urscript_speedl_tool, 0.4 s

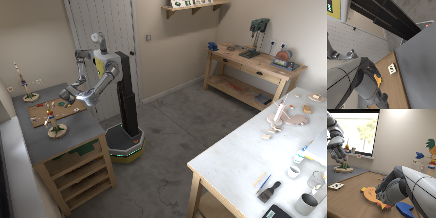R -1000 1145 1825, 0 77 -64, -70 -46 -54, 0, tips 18 45 134, 26 55 136, 7 53 135, -11 45 65. L -921 1098 1546, -53 85 7, -35 -14 -93, 31, tips 14 -18 124, 16 -84 125, 7 -47 80, -11 -44 72. Base. Camera 2081, 0 59 81, 100 0 0

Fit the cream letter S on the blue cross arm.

speedl(in_tool([-0.001, 0.000, 0.000, 0.00, 0.00, 0.00]), a=5) # right
rq_move(255) # right
set_thumb([0.000, 0.000, 0.000]) # right
set_index([0.000, 0.000, 0.000]) # right
set_middle([0.000, 0.000, 0.000]) # right
set_ring([0.000, 0.000, 0.000]) # right
speedl(in_tool([0.016, -0.123, 0.081, 0.36, 0.79, 0.52]), a=5) # left
rq_move(178) # left
set_thumb([0.000, 0.000, 0.000]) # left
set_index([0.000, 0.000, 0.000]) # left
set_middle([0.000, 0.000, 0.000]) # left
set_ring([0.000, 0.000, 0.000]) # left
set_base([0.000, 0.000, 0.000])
